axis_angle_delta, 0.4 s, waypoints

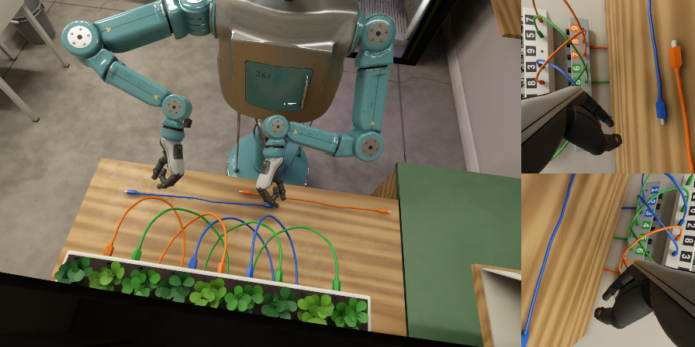R 475 -299 153, 43 -62 -65, 76 64 -11, 7, tips 15 31 124, 15 63 125, 7 43 74. L 461 57 101, 42 56 -71, -84 54 -7, 7, tips 15 -31 124, 15 -63 126, 6 -43 74. Base. Camera 806 19 975, -44 -3 -90, -14 99 3

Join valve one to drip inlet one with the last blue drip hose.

right position: -0.7 -10.7 -7.3; rotation: 0.41 -0.17 -0.90 19.2; thumb: 0.0 0.0 0.0; index: 0.0 0.0 0.0; middle: 0.0 0.0 0.0
left position: -1.2 -4.3 -2.3; rotation: 0.07 0.15 0.99 19.5; gripper: 0.7; thumb: 0.0 0.0 0.0; index: 0.0 -0.1 0.0; middle: 0.0 0.0 -0.1
